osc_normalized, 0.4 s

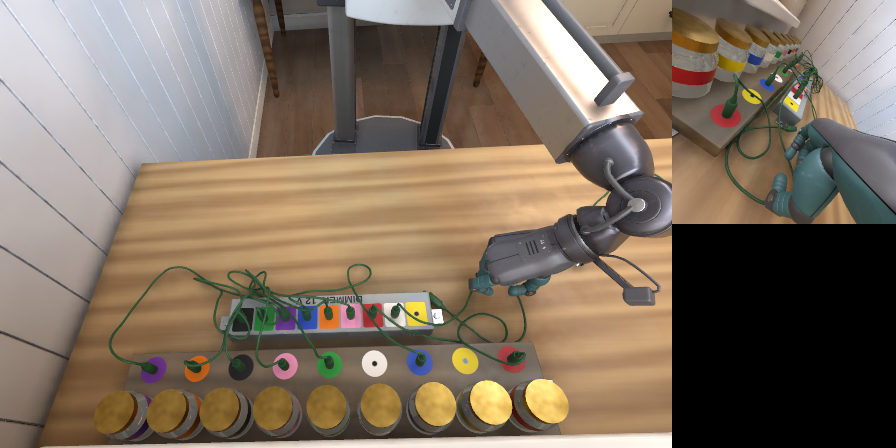R 762 181 20, 0 0 -100, 11 -99 0, 7, tips 18 29 104, 18 67 105, 6 36 87, -8 31 78, -19 32 70. Base. Camera 1026 -17 582, -55 -11 -83, -12 99 -5

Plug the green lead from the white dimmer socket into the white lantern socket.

[0.002, 0.001, -0.122, 0.000, 0.000, 0.000, 0.83, 0.000, 0.000, 0.000, 0.000, 0.000, 0.000, 0.000, 0.000, 0.000, 0.000, 0.000, 0.000, 0.000, 0.000, 0.000, 0.000, 0.000, 0.000]
